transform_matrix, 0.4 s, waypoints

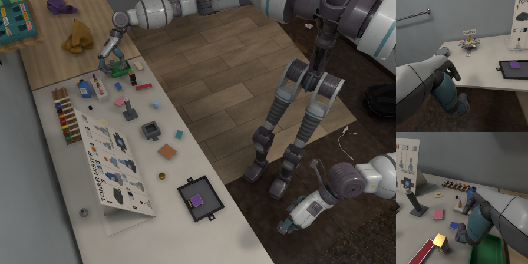R 471 -794 84, 17 45 -88, 95 -33 2, 17, tips 24 32 133, 25 84 135, 9 54 93. L 628 239 126, 4 -33 -94, -100 -4 -2, 26, tips 24 -26 133, 25 -90 135, 9 -54 93. Base. Camera 1131 240 1166, -47 -36 -81, -62 78 1
right matrix: 0.276 0.945 0.174 0.471 0.834 -0.325 0.445 -0.794 0.478 0.022 -0.878 0.084; gripper: 0.017; thumb: 0.024 0.032 0.133; index: 0.025 0.084 0.135; middle: 0.009 0.054 0.093
left matrix: 0.033 -0.999 0.037 0.628 -0.943 -0.043 -0.330 0.239 0.331 -0.024 -0.943 0.126; gripper: 0.026; thumb: 0.024 -0.026 0.133; index: 0.025 -0.090 0.135; middle: 0.009 -0.054 0.093
base: 0.000 0.000 0.000

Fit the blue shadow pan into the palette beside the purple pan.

right matrix: 0.283 0.942 0.179 0.488 0.832 -0.334 0.443 -0.779 0.477 0.023 -0.879 0.009; thumb: 0.024 0.033 0.133
left matrix: 0.033 -0.999 0.036 0.628 -0.943 -0.043 -0.330 0.239 0.331 -0.023 -0.943 0.126
